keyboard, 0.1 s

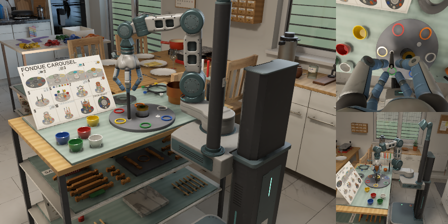R -179 482 1444, -1 100 0, 100 1 5, 31, tips 0 -25 157, 24 0 158, 0 25 158, -24 0 157. Base. Camera 673, 0 39 92, 100 -1 0

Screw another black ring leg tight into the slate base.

> d16 r12 w7 q5 z3
